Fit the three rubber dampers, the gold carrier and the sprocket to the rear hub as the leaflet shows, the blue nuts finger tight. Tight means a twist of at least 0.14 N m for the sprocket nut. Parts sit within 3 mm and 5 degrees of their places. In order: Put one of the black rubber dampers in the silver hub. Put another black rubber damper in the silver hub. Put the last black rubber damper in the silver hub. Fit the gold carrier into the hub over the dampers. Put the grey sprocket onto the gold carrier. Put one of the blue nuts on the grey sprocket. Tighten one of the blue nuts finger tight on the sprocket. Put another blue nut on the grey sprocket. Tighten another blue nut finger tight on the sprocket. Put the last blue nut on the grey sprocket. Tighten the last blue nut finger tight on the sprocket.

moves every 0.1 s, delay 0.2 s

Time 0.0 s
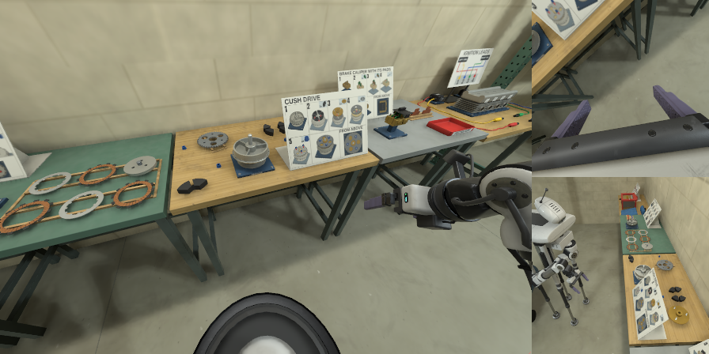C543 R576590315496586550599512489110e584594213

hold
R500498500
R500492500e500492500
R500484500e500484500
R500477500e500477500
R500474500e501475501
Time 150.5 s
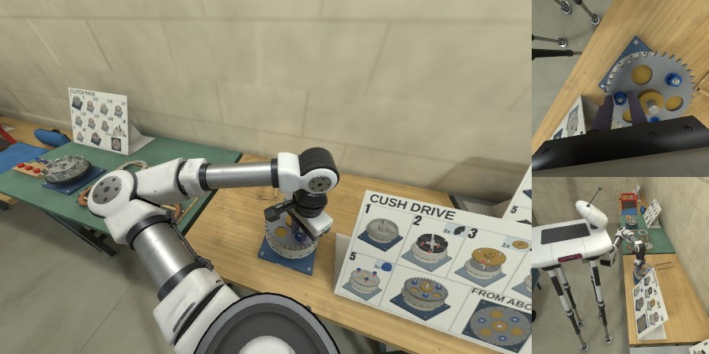C543 R523611309499600501444499583026e434567304

R500499500500442500500
R500499500501442500500
R500500500501442500500e500482492
R500500500500442499500e500490494
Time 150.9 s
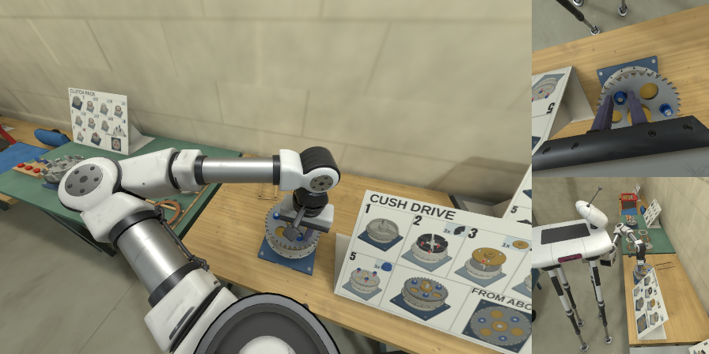C543 R523611309499600501402499521026e433555300

R500500500500442499500e500500499
R499500500500442500500e500498498
R500500500500442500500e500498499
R500500500500441500500e499504502
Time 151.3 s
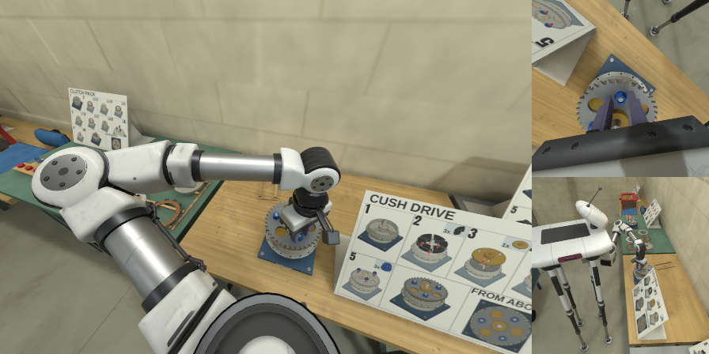C543 R523611308499600501421500439026e433550297

R500500500501442500500e499500500
R500500500501442500500e500500500
R500500500500442500500e500498499
R500500500500442499500e501500499
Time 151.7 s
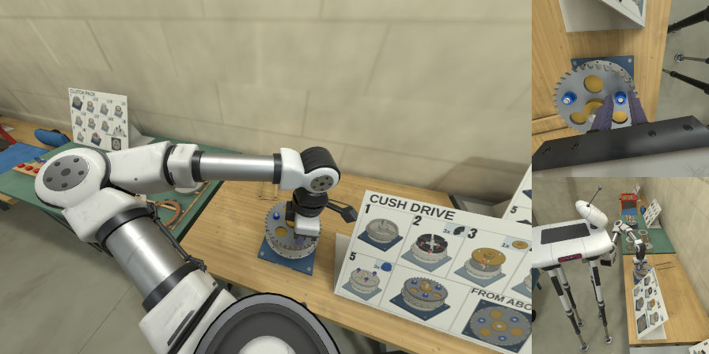C543 R523611308499600501497501400026e434549297

R500500500501442500500e498503501
R500500500501442500500e500499500
R500500500500442500500e500499500
R500500500500442500500e499504502
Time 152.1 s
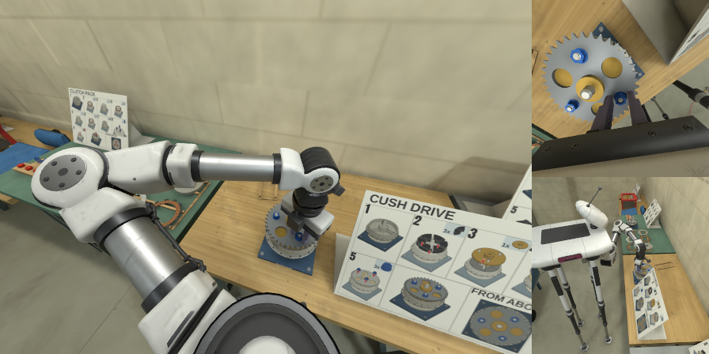C543 R523611308499600501574501433026e433549297

R500500500500442500500e500499499
R500500500500442500500e501500500
R500500500501442500500e500498499
R500500500501442500500e500498499
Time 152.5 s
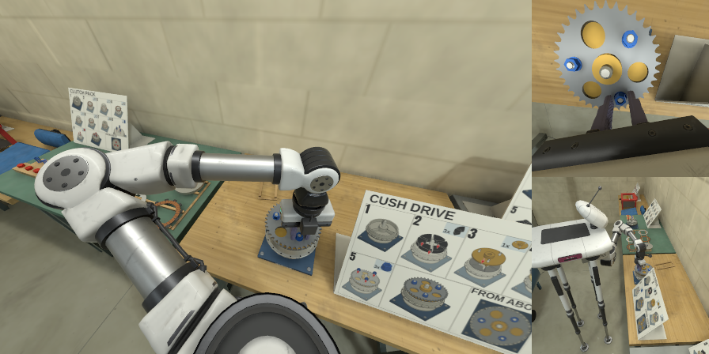C543 R523611308499600501599501514026e433549297

R500500500500445500474
R500500500500466500500
R500500500500488500500
hold
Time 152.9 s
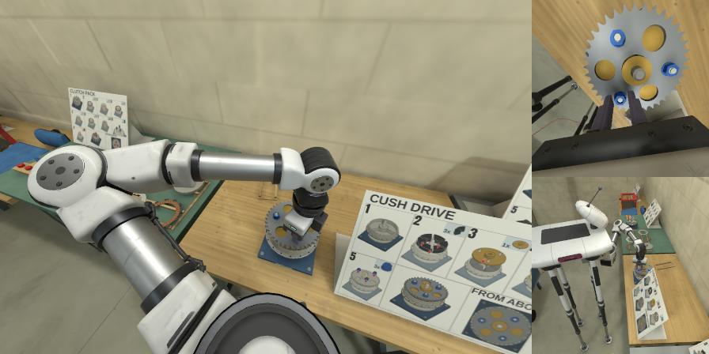C543 R523611308499600501555500584026e434547296

hold
hold
hold
hold
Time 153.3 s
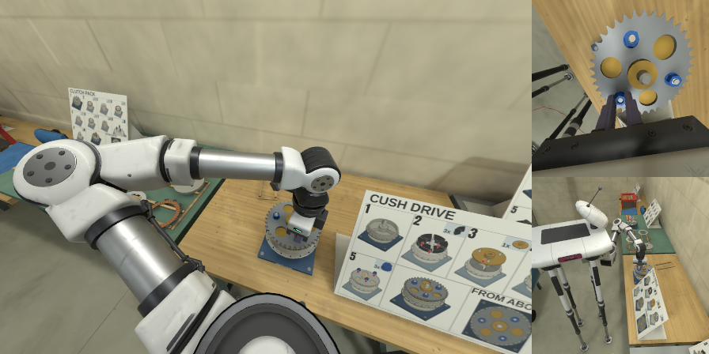C543 R523611308499600501545500589016e434545295

R500500500500524500500e498517508
R500500500500548500500
R500500500499558500500
R500500500500559500500
R500500500500558500500e501530513
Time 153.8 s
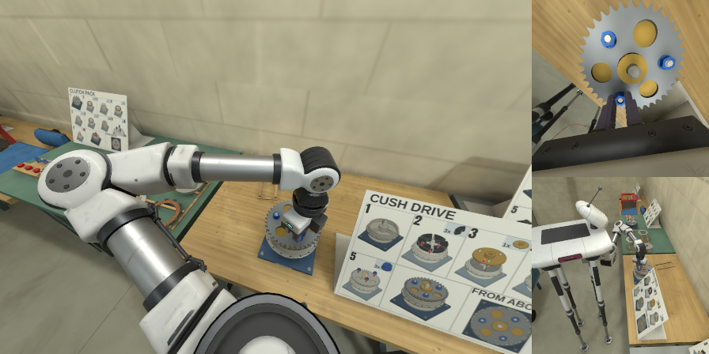C543 R523611308499600501580500560016e433551297

R500500500499558500500
R500500500499558500500e503520509
R500500500500558500500e502510504
R500500500500558500500e501503501
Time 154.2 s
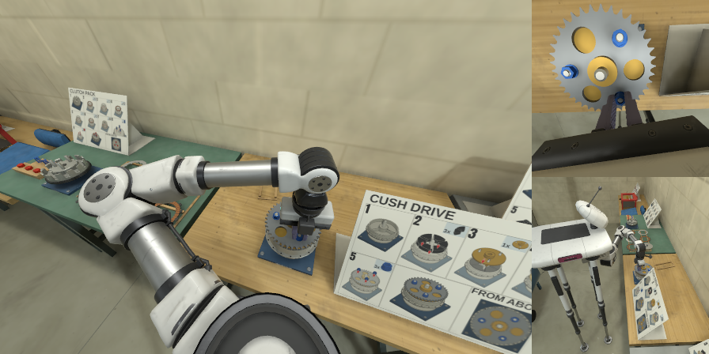C543 R523611308499600501597501477016e433564303

R500500500499558501500e501501502
R500500500500558501500e501496500
R500500500500558500500e501500500
R500500500499558500500e500497499
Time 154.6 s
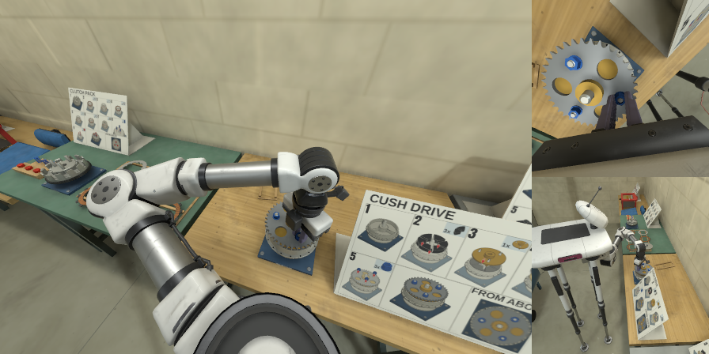C543 R523611308499600501545501411016e434566304

R500500500500559500500e502504502
R500500500500558500500e500500500
R500500500499558501500e500498501
R500500500500558500500e501497499
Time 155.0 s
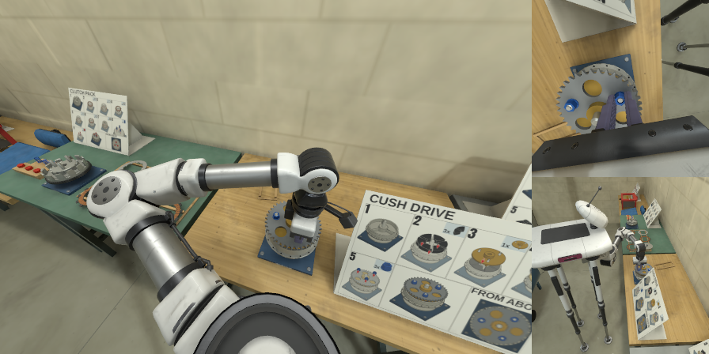C543 R523611308499600501460501408016e434567304

R500500500500558500500e501503501
R500500500500558501500e500500501
R500500500499558501500e500496500
R500500500499558501500e500499501
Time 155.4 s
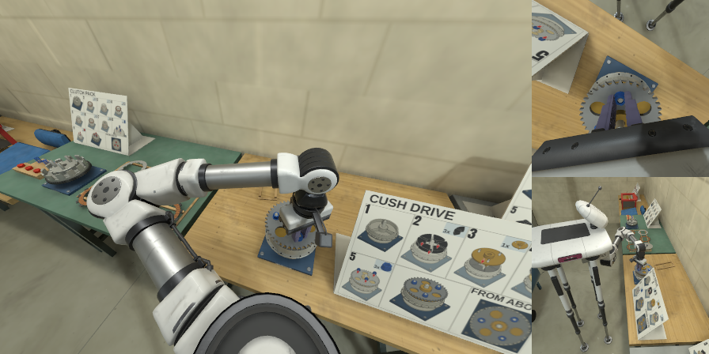C543 R523611308499600501404500471016e434567304

R500500500500559500500e501500500
R500500500500559500500e502504502
R500500500500554501510
R500500500500534500500
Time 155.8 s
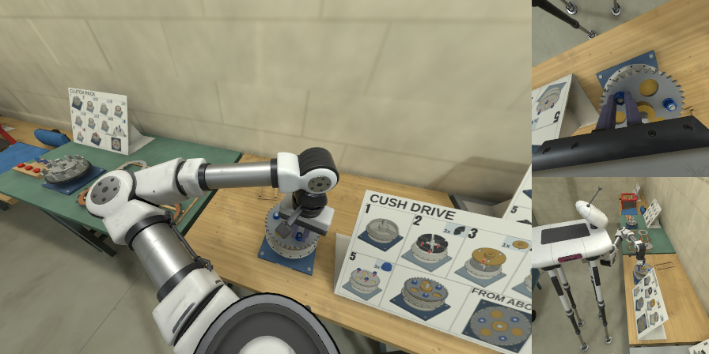C543 R523611308499600501417499555016e434567304

hold
hold
hold
R500500500500500500500
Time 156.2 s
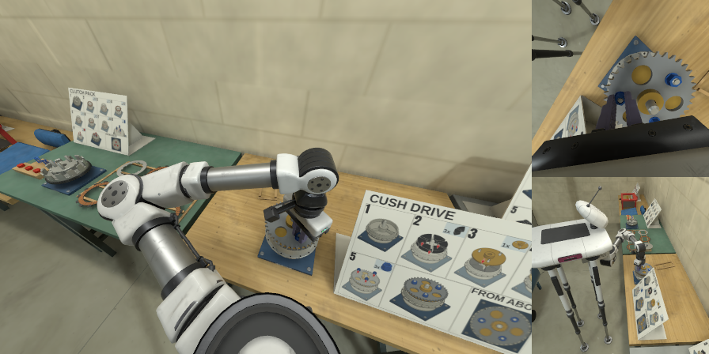C543 R523611308499600501446499584016e434571306

hold
hold
R500500500500496500500
R500500500500476500500e498486495
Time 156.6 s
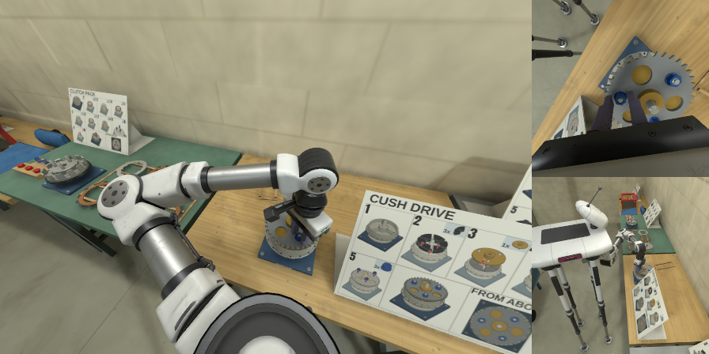C543 R523611308499600501446499584026e434571306

R500500500500454500500
R500500500500444500500
R500500500500442500500
R500500500500442500500e499469487
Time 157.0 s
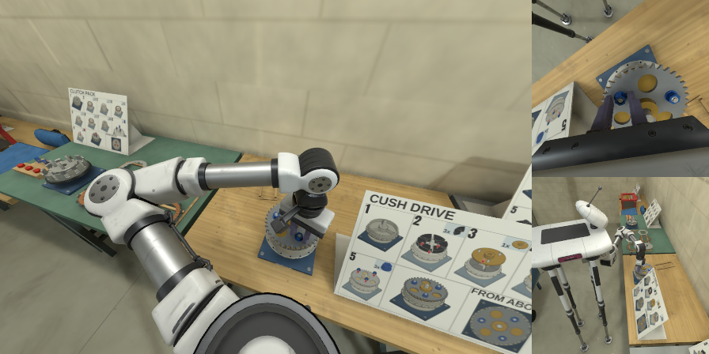C543 R523611308499600501414499551026e434566304

R500499500500442500500
R500499500501442499500
R500500500501442499500e500489493
R500500500500442500500e499498499
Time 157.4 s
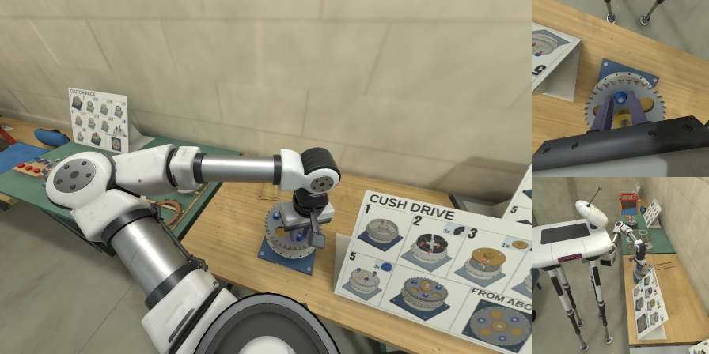C543 R523611308499600501406499467026e433553299

R500500501500442500500e500499500
R500500501500442500500e500504502
R500500500501442499500e500503500
R500500500501442500500e501499500
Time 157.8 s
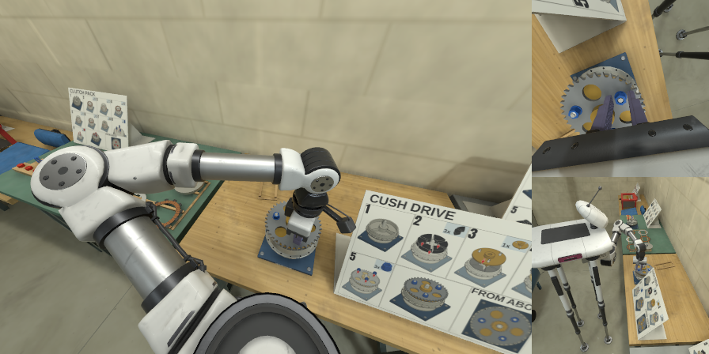C543 R523611309499600501465500406026e434549297

R500500500500442500500e500499500
R500500500500442499500e501500499
R500500500500442500500e500502501
R500500500500442500500e500501501
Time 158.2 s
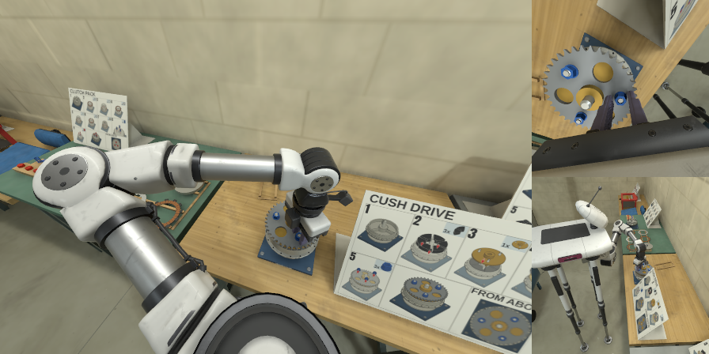C543 R523611309499600501549501413026e433549297

R500500500501442500500e500499499
R500500500501442500500e500503501
R500500500500442500500e500500500
R500500500500441500500e499497499
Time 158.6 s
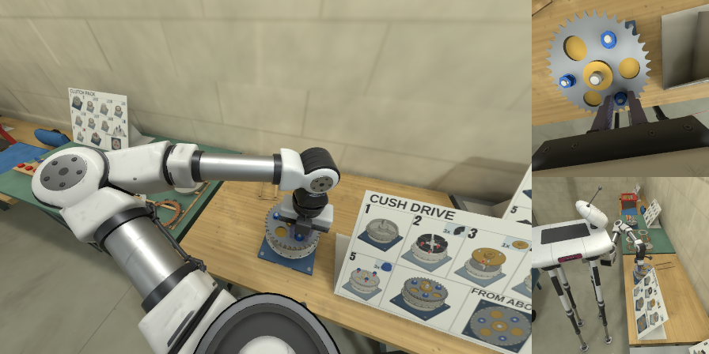C543 R523611309499600501598501481026e433549297

R500500500500441500500e500500500
R500500500500442500500e500497498
R500500500500446500474
R500500500501466500500
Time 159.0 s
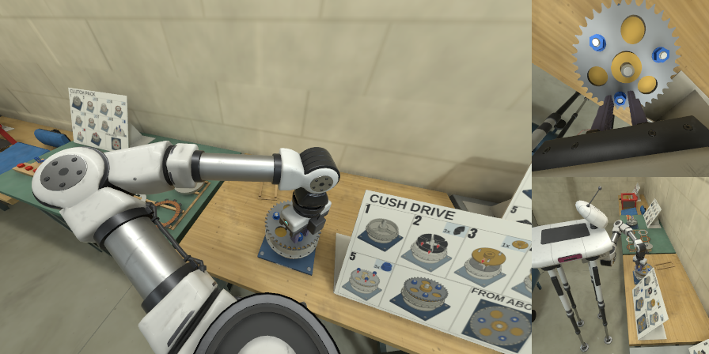C543 R523611309499600501577500564026e433549297

Re501495498
R500500500
R500500500500500500500
hold
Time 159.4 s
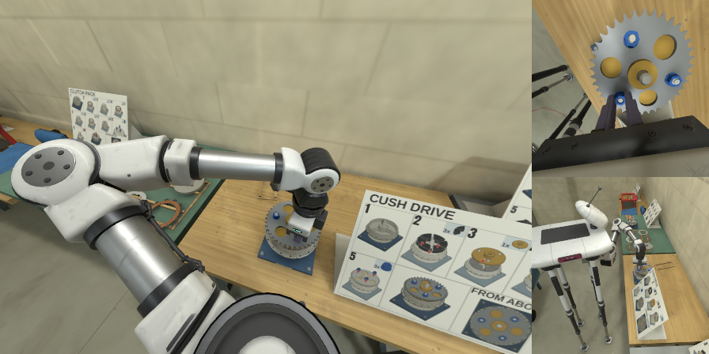C543 R523611309499600501546499589016e434545295

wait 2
R500500500499524500500
R500500500499549500500
R500500500499558500500e497532515
R500500500500558500500
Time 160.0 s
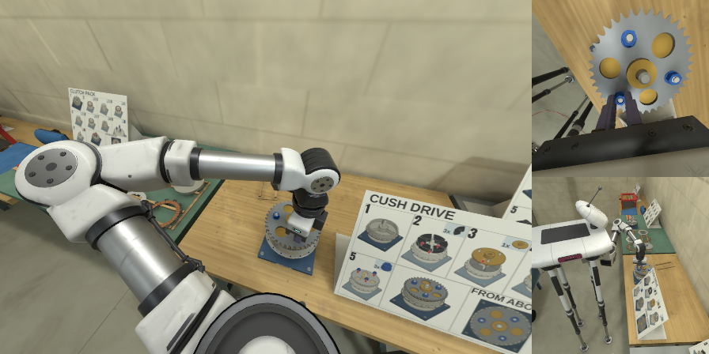C543 R523611309499600501557500582016e433547296

R500500500500558500500
R500500500499558501500e503529514
R500500500499558501500
R500501500499558500500e503511505
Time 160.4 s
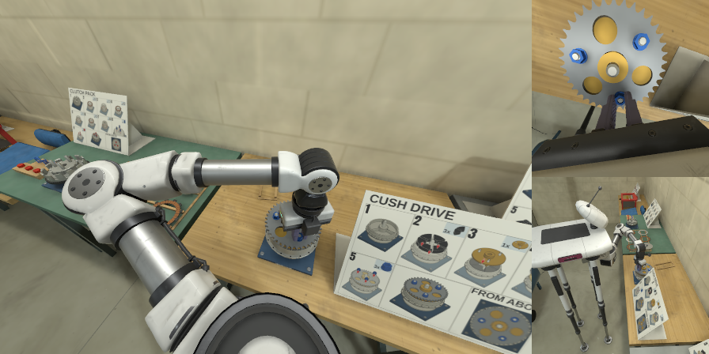C543 R523611308500600501600500509016e433560301

R500501500500558500500e501503501
R500501500500558500500e500498499
R500500500499558500500e501499500
R500501500500558500500e501500500
